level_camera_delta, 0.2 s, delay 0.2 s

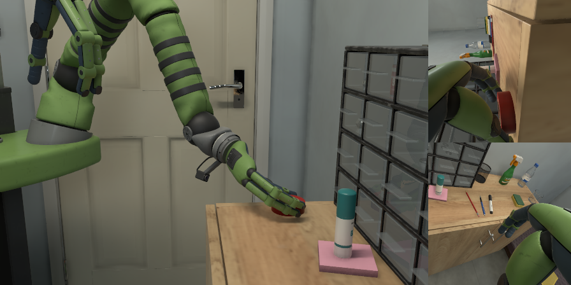R -197 49 542, 0 100 0, 74 0 -67, 118, tips 15 -28 141, 23 110 144, 6 110 144. L 149 294 751, 86 48 -15, 10 13 99, 90, tips 15 12 143, 24 -93 144, 7 -93 144. Camera 309, 0 23 97, 100 0 0

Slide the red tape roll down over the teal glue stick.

R500500500 L499500500500500500477t500488502i500512500m500510500
